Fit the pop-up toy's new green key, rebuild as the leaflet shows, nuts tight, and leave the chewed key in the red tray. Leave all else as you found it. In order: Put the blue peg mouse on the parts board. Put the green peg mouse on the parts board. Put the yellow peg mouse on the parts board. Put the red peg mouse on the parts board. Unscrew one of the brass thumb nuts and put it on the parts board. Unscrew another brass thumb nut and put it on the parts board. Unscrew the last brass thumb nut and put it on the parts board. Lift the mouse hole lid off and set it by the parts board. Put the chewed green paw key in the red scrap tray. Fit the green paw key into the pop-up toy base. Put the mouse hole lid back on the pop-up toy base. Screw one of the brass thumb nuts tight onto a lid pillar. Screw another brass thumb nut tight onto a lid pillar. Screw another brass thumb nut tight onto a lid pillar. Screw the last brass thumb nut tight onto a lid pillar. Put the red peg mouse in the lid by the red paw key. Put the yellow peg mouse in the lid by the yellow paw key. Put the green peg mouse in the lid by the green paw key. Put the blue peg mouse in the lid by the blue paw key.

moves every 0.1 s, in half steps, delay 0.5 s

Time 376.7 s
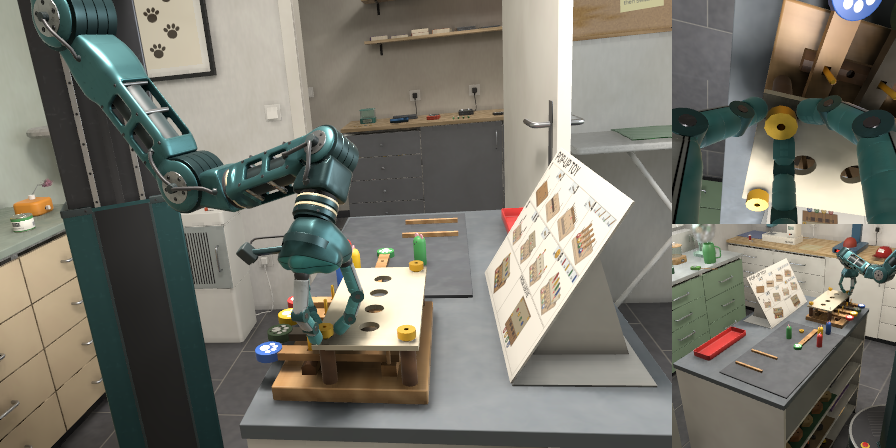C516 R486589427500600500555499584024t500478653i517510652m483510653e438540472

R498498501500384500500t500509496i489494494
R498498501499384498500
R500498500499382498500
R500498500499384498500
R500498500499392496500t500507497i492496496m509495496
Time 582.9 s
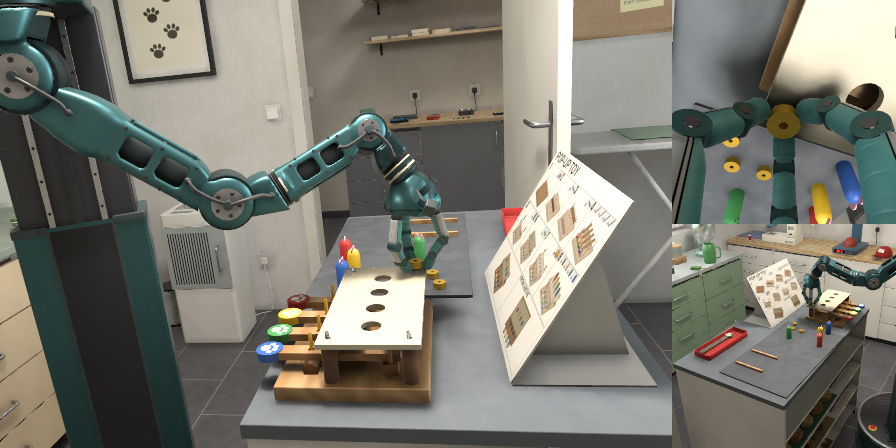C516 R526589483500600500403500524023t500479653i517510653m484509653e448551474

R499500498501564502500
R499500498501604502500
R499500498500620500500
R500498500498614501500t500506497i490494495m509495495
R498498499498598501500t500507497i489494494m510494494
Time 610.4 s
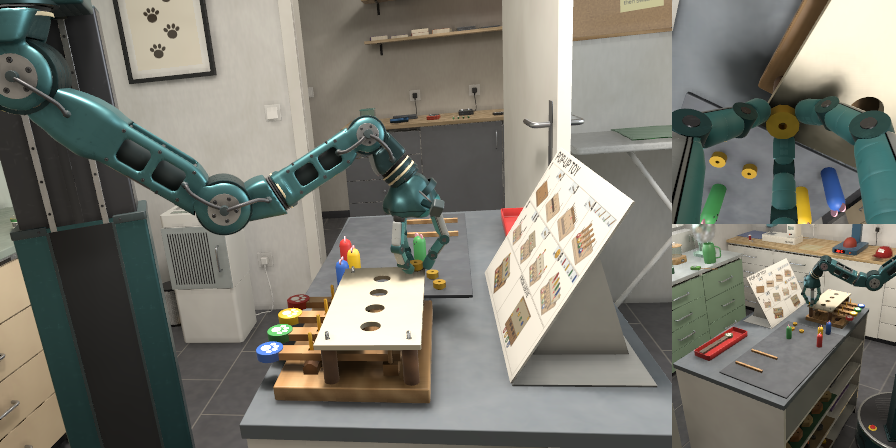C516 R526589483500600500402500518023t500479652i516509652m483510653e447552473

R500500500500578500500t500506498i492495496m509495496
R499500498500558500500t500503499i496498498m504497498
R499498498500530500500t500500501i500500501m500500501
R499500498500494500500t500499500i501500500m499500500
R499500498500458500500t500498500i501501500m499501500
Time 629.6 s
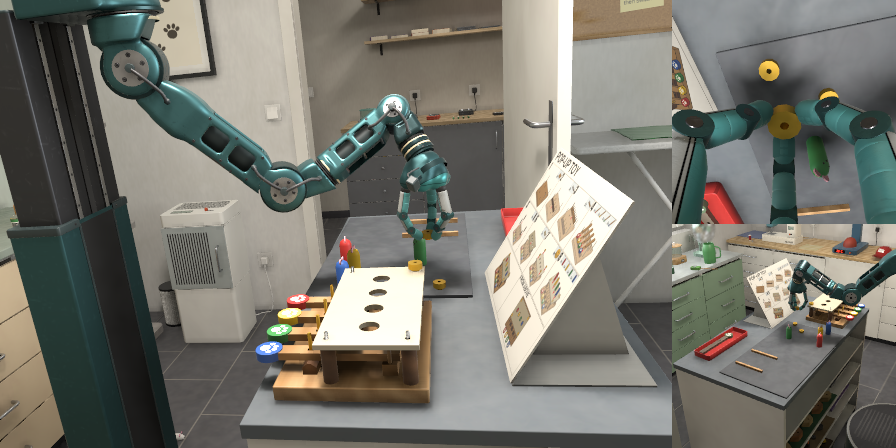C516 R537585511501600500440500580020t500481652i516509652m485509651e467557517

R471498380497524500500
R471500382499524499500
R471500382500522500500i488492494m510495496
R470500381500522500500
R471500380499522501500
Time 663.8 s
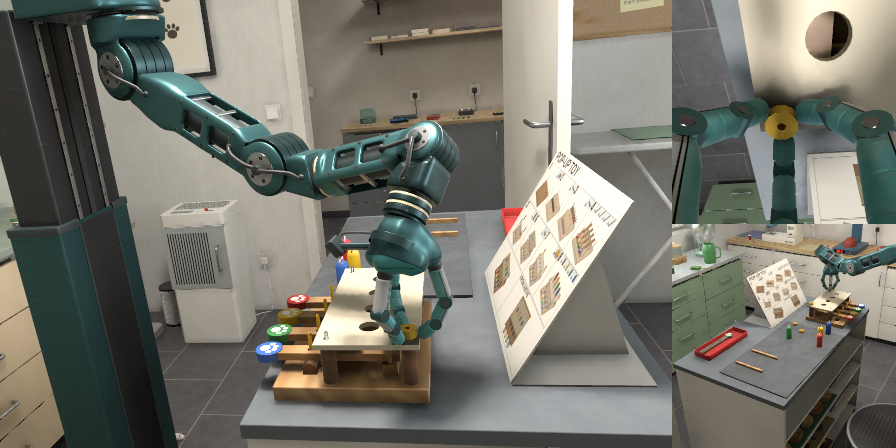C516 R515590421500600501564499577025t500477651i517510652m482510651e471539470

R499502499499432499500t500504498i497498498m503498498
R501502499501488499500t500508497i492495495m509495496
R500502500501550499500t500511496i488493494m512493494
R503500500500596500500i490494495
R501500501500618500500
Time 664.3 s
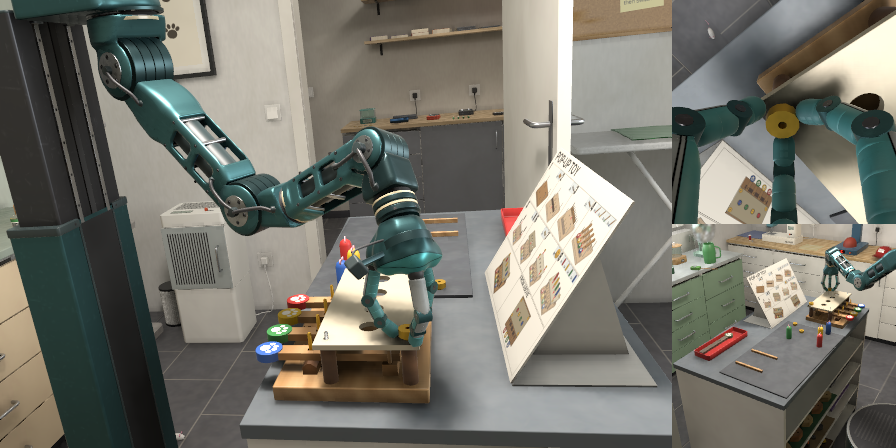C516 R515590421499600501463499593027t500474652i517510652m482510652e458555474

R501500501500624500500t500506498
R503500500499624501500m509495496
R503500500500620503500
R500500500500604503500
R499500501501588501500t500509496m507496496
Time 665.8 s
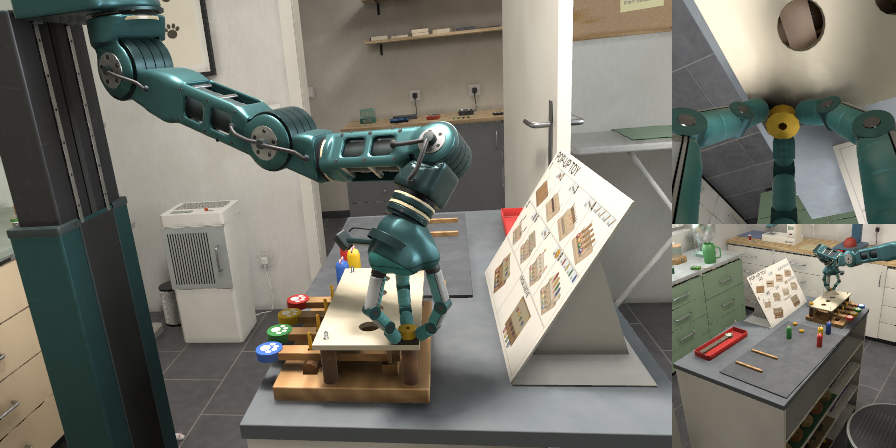C516 R515590421500600500586500551024t500477652i517510651m484509651e475528466

R497500500499378499500t500506499i498499501m502499501
R499500499499378499500
R501502499500408497500t500502500i499500501m500500501
R500502500501456499500t500505498i497498498m503498498
R499504501500520500500t500507496i492495495m508495495
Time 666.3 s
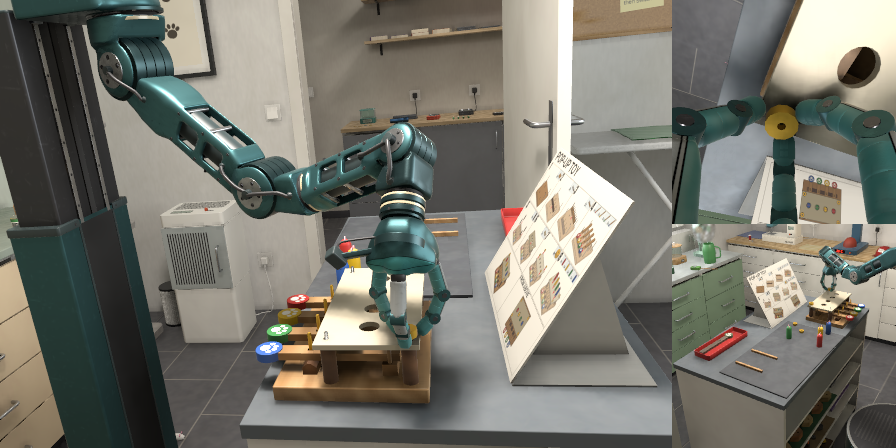C516 R515590421500600501518499598026t500475653i517510651m484509651e465548473

R499504501500576500500t500510495i489494493m512493493
R497504500501612501500t500509496i490494495m508495496
R499502501500624500500t500511496m509495496
R500500503500626500500m510494495
R501500501499624501500t500507497i491495496m510494495
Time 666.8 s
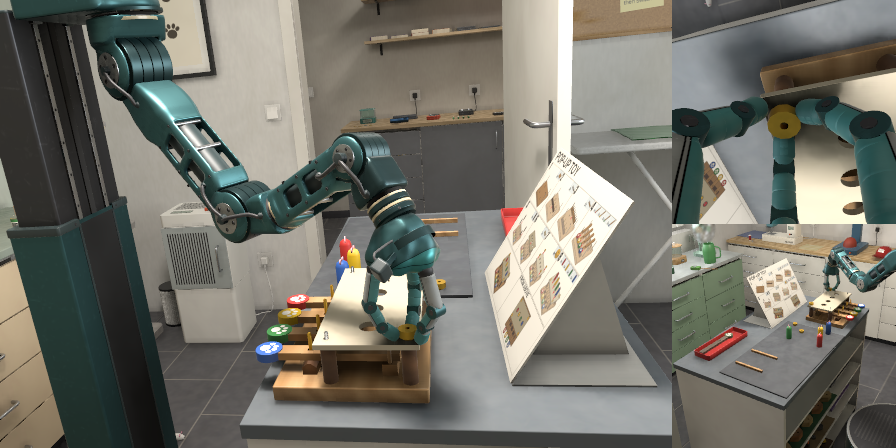C516 R515589421500600500438500578024t500477653i517510652m483510652e456556473

R503500500500612503500m511494494
R500500500500594503500
R499500501501582501500t500510496m509495495
R499502504501566501500t500506498i494497498m505497498
R499502510501538501500t500502499i497498499m500500501
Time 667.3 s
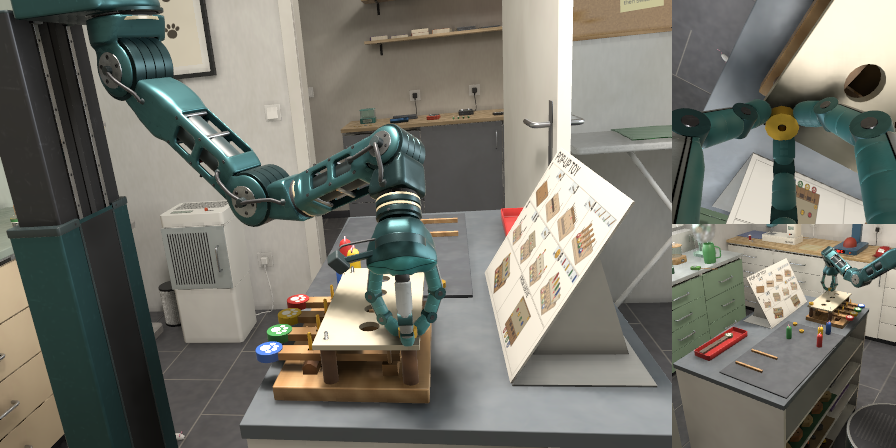C516 R515590421501600501523499597020t500479651i515509651m485509651e465548473

R500504511503500500500t500501500i496498499m498501501
R501502504500462500500t500495501i500500499m499501500
R500502503500436500500
R499502501500422500500m500500499
R499502499501404499500
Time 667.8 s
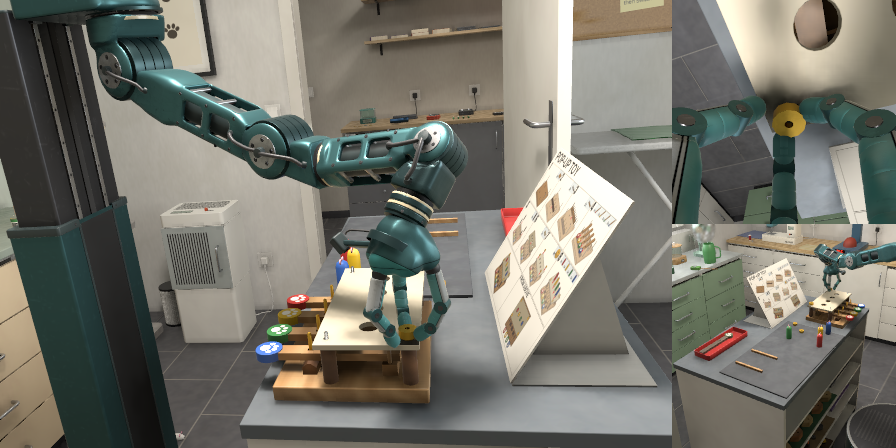C516 R515590420500600499586500551026t500475653i520512652m486508650e475528466

R500502500500386500500
R499502499500378500500i502501501m498501500
R499500499500378500500t500503500i500500501m500500501
R499500499499378499500t500505500i499499502m501499502
R499500499500388497500i498499501
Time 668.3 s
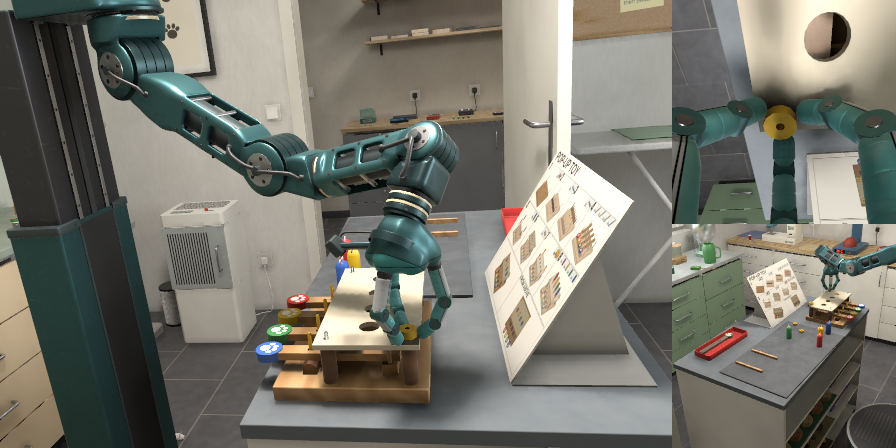C516 R515590422500600500570500572026t500476652i518510651m483510652e471539470

R500502500500430497500t500500499i497498501m502499501
Rt500505498i497499499m502499499
Rt500507497i493496496m507496496
Rt500510496i489493493m511494493
R500502500500510500500
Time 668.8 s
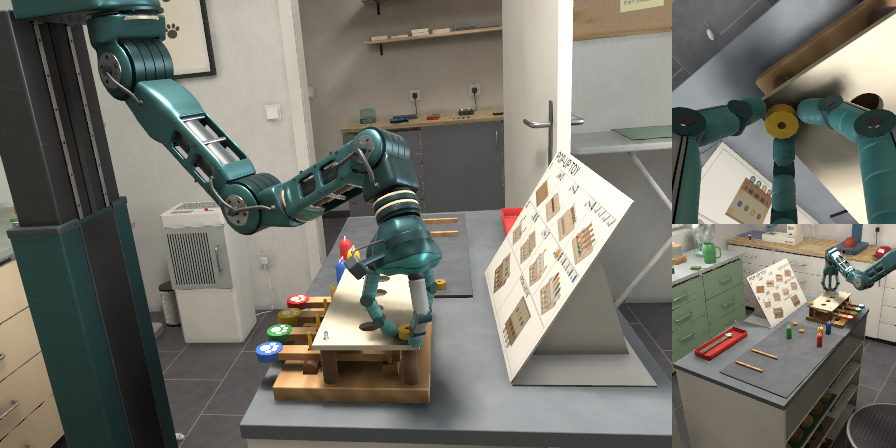C516 R515590421499600500464499593027t500475653i518510652m483510652e459554474

R500502500500548500500
R500502500501586501500i490494495
R501502501500606500500
R501502499500610500500m509495496
R501502499500610500500
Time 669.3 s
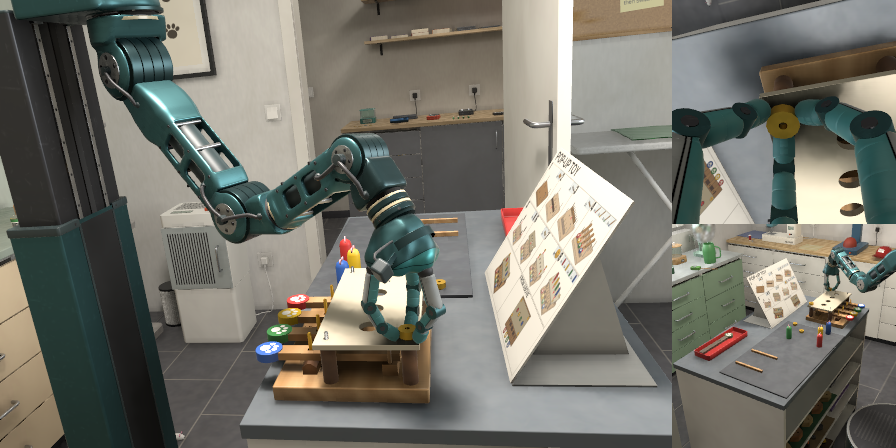C516 R515590421500600500438500578021t500480651i516509652m485508651e455556473

R499502499500610503500
R501502501500610503500i491495496
R500502500500600503500t500510496
R497502500501562501500i492495497m508495496
R496502504503524500500i491494496
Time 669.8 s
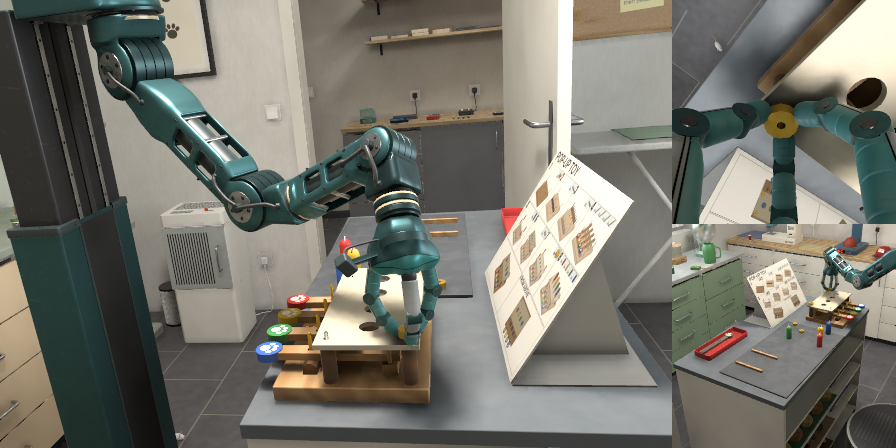C516 R515590422501600500503499600020t500479651i515509651m486508651e462551474

Ri488493495m507495496
R499502510501502501500
hold
Rt500509497i492494497m505497498
R500504508503502500500t500503499i498498499m501499499
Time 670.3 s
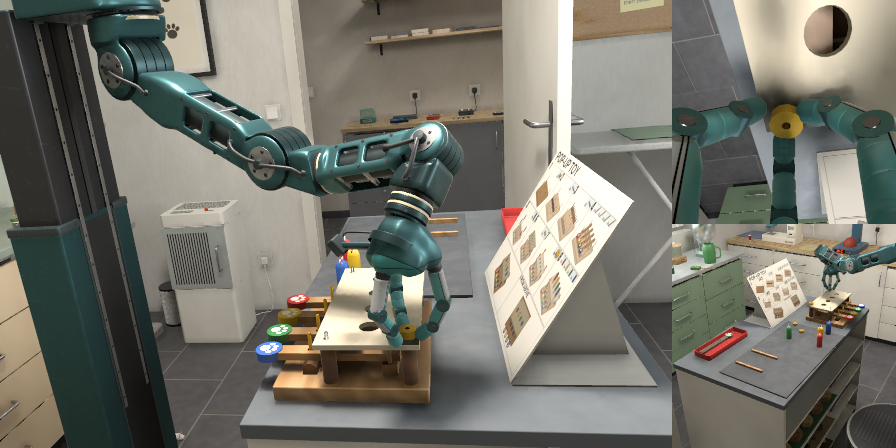C516 R515590420500600499577500564024t500476653i518510652m486508651e473534468

Rt500499500i501500500m499500500
Rt500499500i501501500m499501500
R501496507500500497500t500498499i502501500m499501499
R506468509494500491500t500498499i503502500m499501499
R507438510489498483500i503502500m498501499
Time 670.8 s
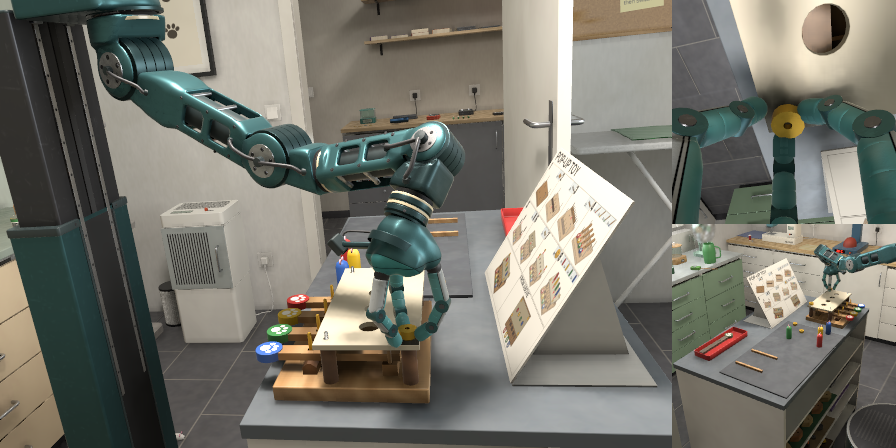C516 R515590420500600499578501562024t500476653i518510652m486508651e473533468

R528434523480494472500t500499500m497502500
R560450544472486460500t500501500i502501500m495503501
R586470562480482472500
R598486569497480497500i501501501m497502501
R593496569508480514500m498501501
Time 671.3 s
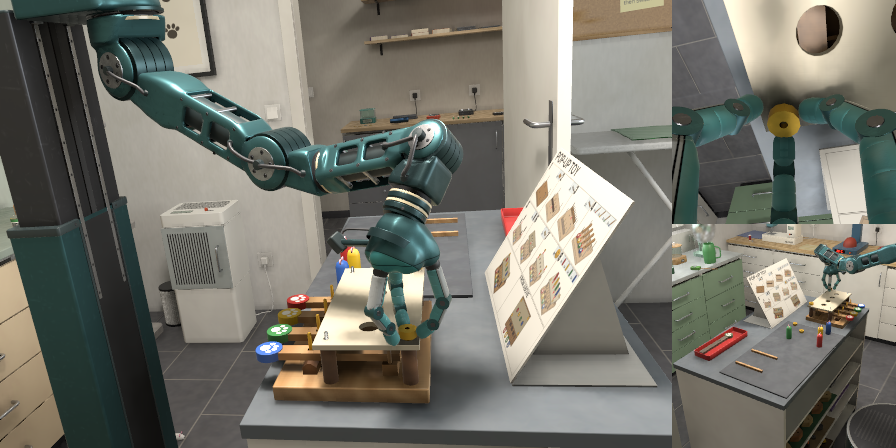C516 R515587421502600498579500562030t500473653i520511652m483510651e472536469

R576506571513480518500
R560512575511480517500
R549516589506478511500
R542524602501476504500
R536534611500476500500
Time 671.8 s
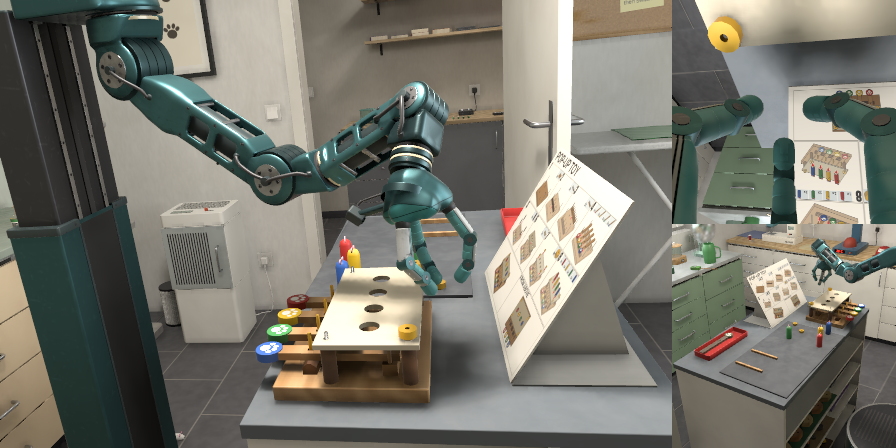C516 R532576432523596485571494571035t500473652i522513652m478513652e474541479

R527538611500476500500
R513540610503478503500
R502542607503478506500
R491546607503480506500
R479550604503482506500
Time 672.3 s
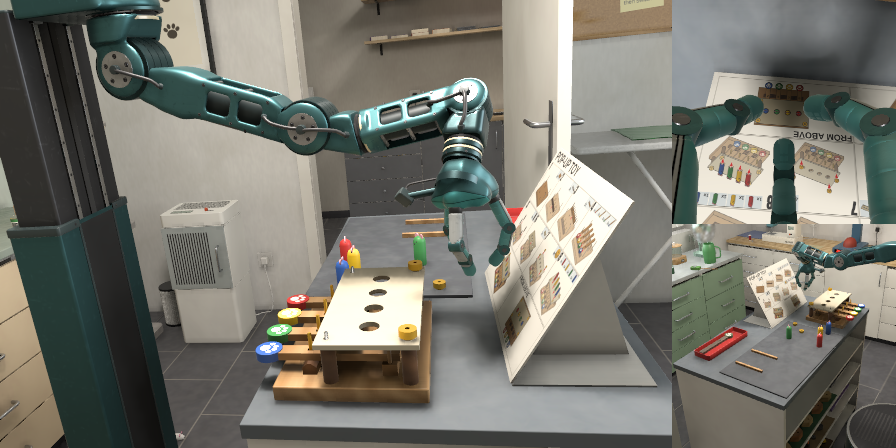C516 R547580454512599495556497583036t500473652i523513653m477513652e486525489

R468552602501482507500
R464550597501484510500
R461548592501486513500
R467542578501488513500
R480526545501492507500
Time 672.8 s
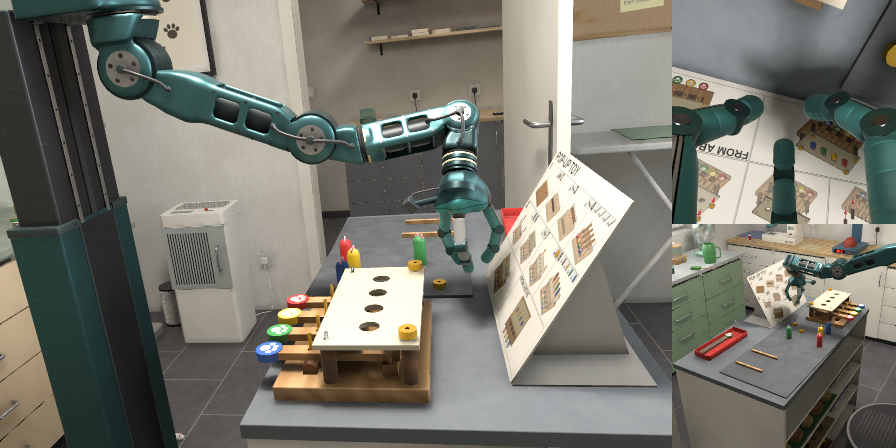C516 R550591483510599498539498592036t500473652i523513653m477513652e485533505

hold
hold
hold
hold
hold
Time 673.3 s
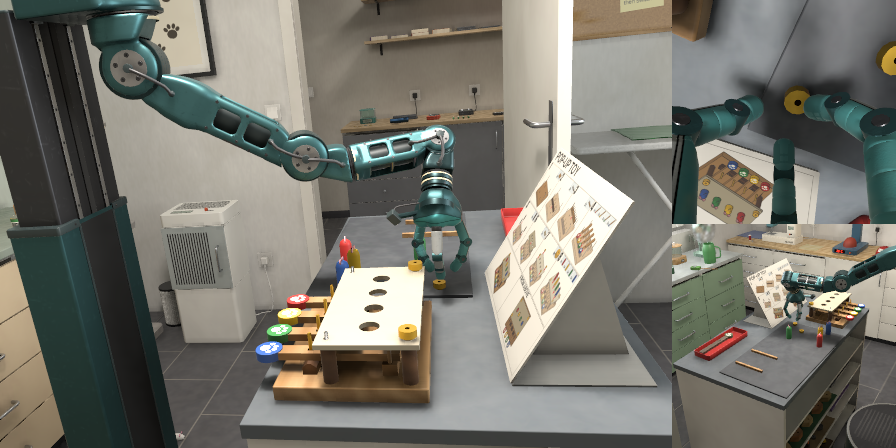C516 R541603508501600500526500597036t500473652i523513653m477513652e480542517

hold
R501500499
hold
hold
hold
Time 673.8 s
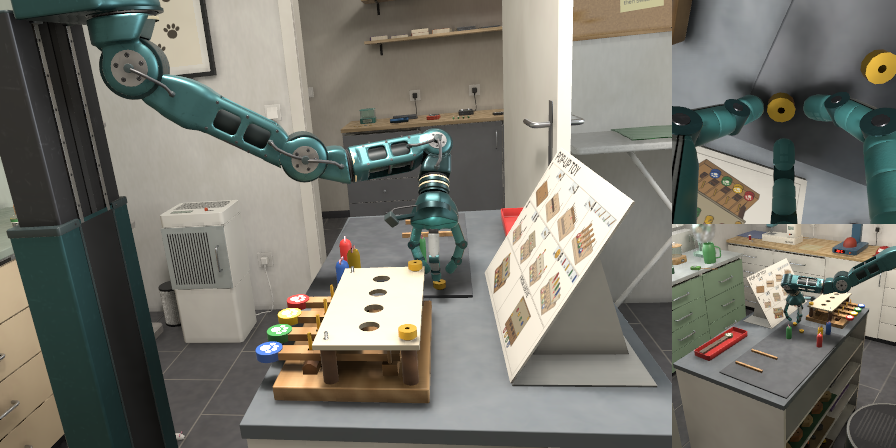C516 R540604510500600500524500597036t500473652i523513653m477513652e479542518

R503508500
R503516500
R501522499
R501526499
R500524500
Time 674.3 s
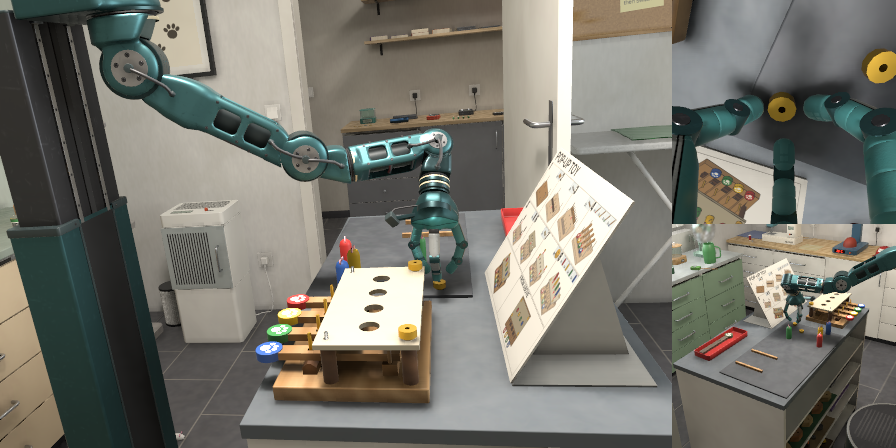C516 R541604510500600500524500597036t500473652i523513653m477513652e479542518

R500518500t500502500i497498500m502499500
R500510500t500508500i495497500m504498500
Rt500510500
Rt500505500i495497500m504498500
Rt500504500i495497500m504498500
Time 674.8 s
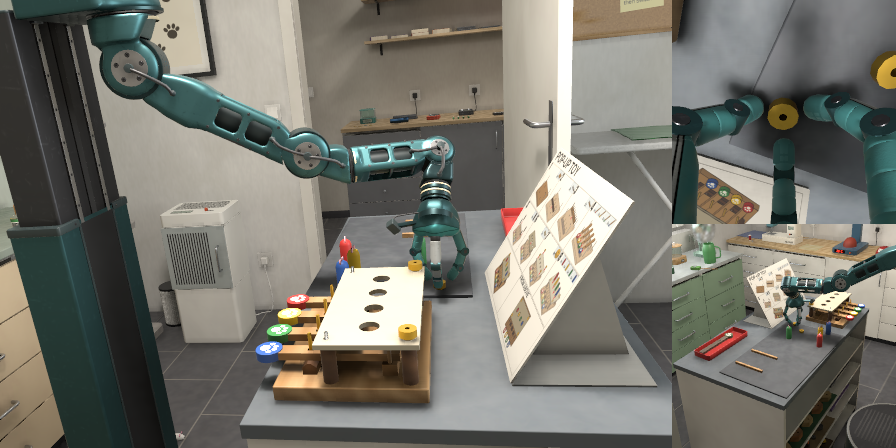C516 R541609510500600500524500597036t500473652i523513653m477513652e481540518

Rm504498500
Rt500501499i498499498m501499499
Rt500505498i493496496m506497497
Rt500508496i489494494m510494495
Rt500509496i488493494m512493494
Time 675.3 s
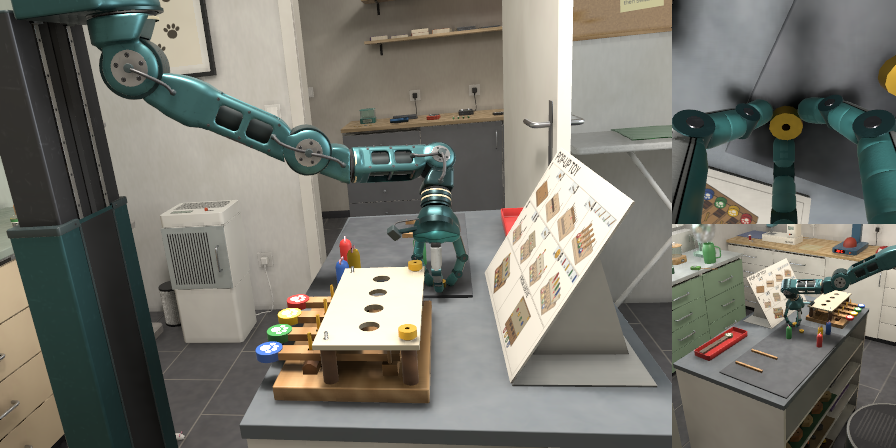C516 R541611510500600500524499597025t500481652i518511653m481511652e481539518

R500492500
R500486500
R500488500
hold
hold
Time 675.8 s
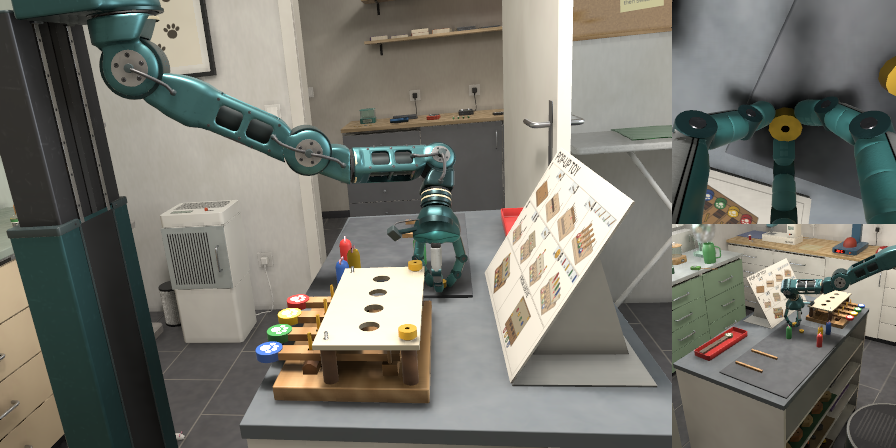C516 R541611510500600500524500597020t500483652i516509652m483510652e481540518

R500498500
hold
hold
hold
R500492500e501492501
R500480500e501480501
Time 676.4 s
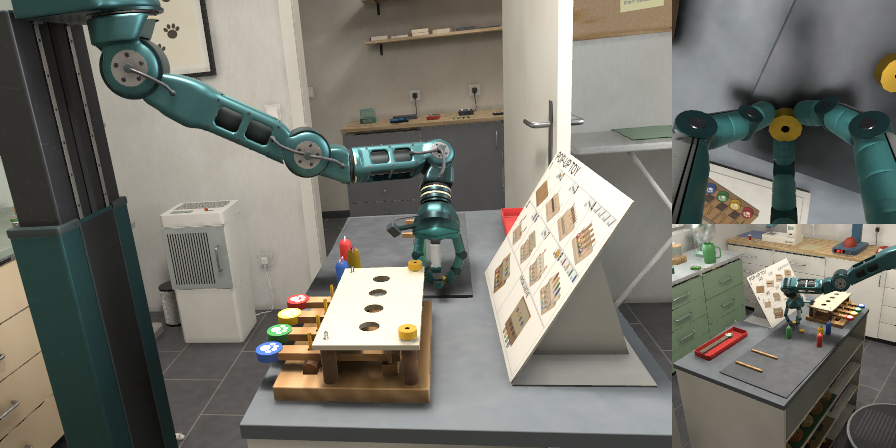C516 R541609510500600500524500597019t500483652i516509652m483510652e481540518

R500466500e501466501
R500456500e500458500
R500446500e499458501
R500448500e497460500
R500454500e499460501
R499458501e500460500
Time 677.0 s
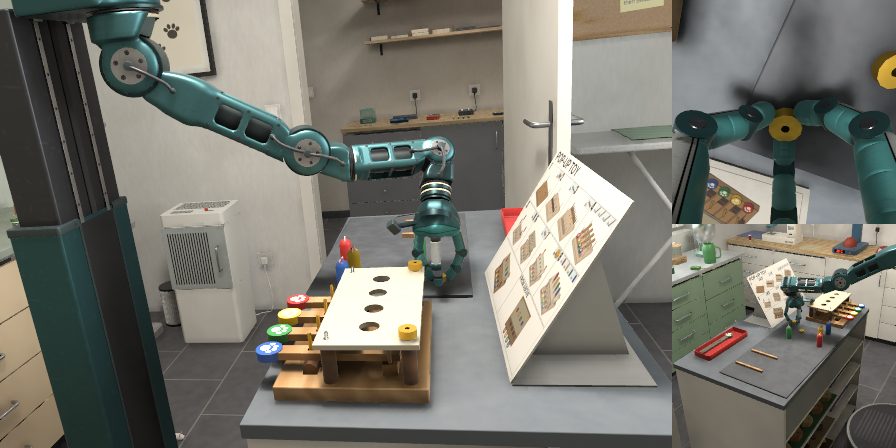C516 R541607510500600500524500597019t500483652i516509652m483510652e481539518

R500458500e500460500
R500460500e500460500
R499460499e500460500
R500460500e500458500
R500460500e500458500
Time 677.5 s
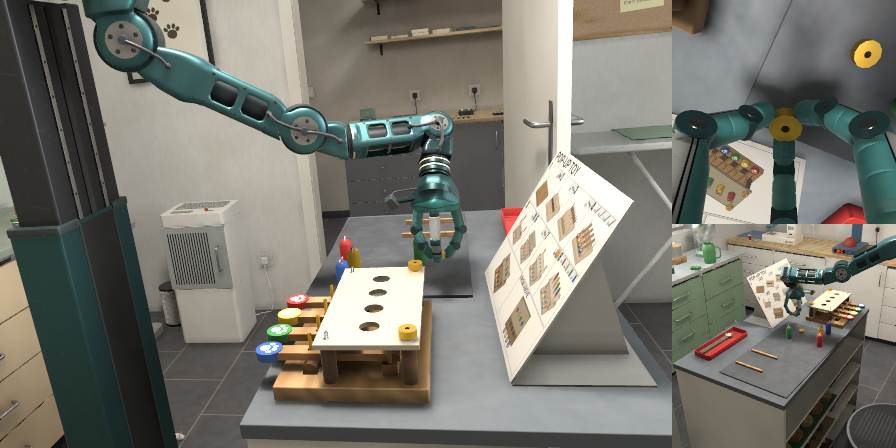C516 R541595510500600500524500597019t500483652i516509652m483510652e480528518

R500460500e500458500
R500460500e500458500
R500460500e500458500
R500464500e500458500
R500472500e501456501
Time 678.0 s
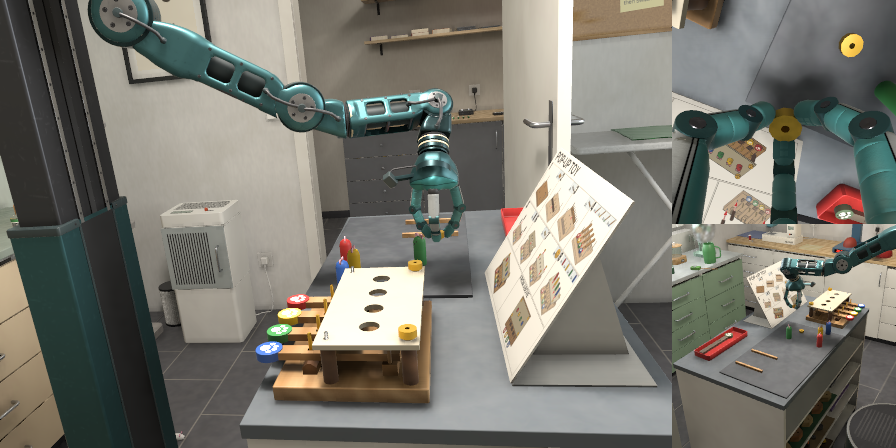C516 R541584510500600500524500597019t500483652i516509652m483510652e480517518

R500486500e501474501
Re500492500
Ri489495495m512493494
hold
hold
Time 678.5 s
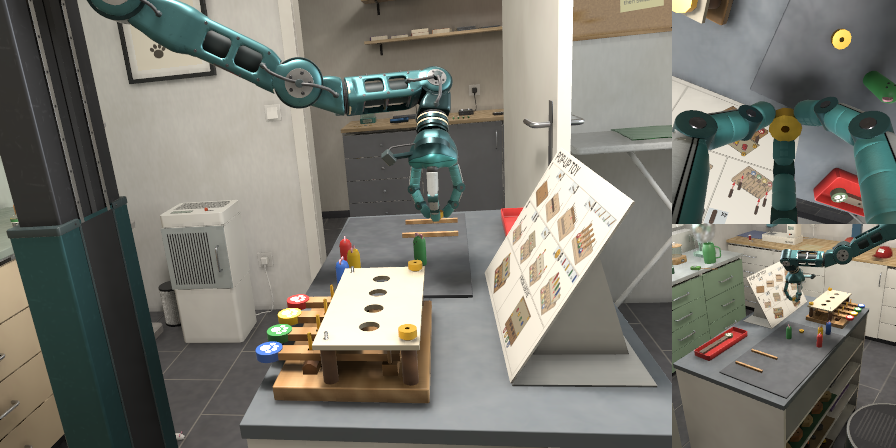C516 R541574510500600500524500597019t500483652i516509652m483510652e481506518

R480502472500492500500
R462506442500482500500
R447512420500478500500
R440510408500474500500
R433514400500472500500i489495495
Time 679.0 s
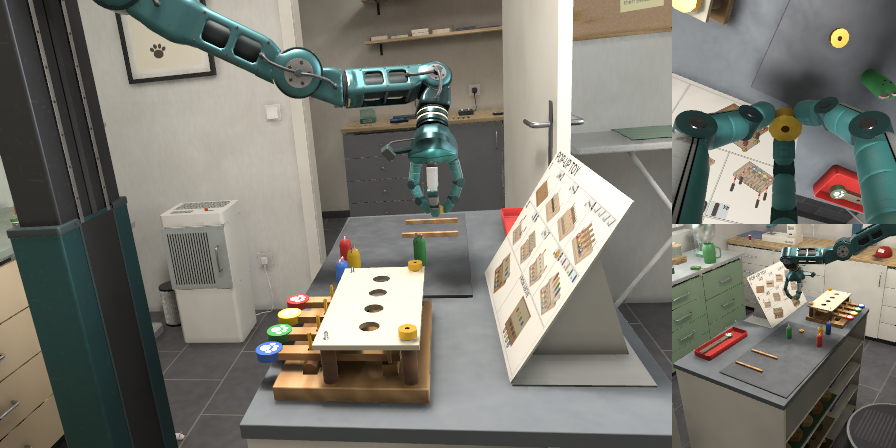C516 R541572510500600500524500597019t500483652i516509652m483510652e481503518

R433514398500472500500i489495495
R433514398499470501500i489495495
R434514399497470500500i489495495
R434514399499470499500i489495495
R433512400500472500500i489495495
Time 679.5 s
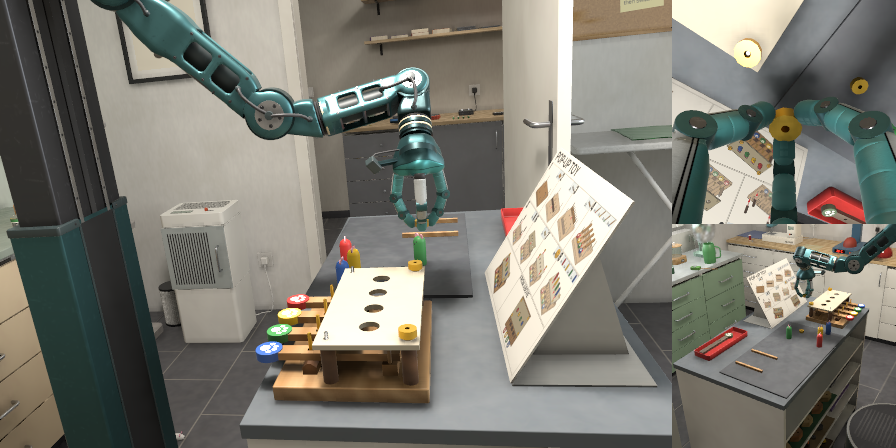C516 R530574492500600501507499600019t500483652i516509652m483510652e467520510

R433512398499472501500i489495495
R434514399499470501500i489495495
R434514399499470499500i489495495
R434514399499470499500i489495495
R433512400500472500500i489495495
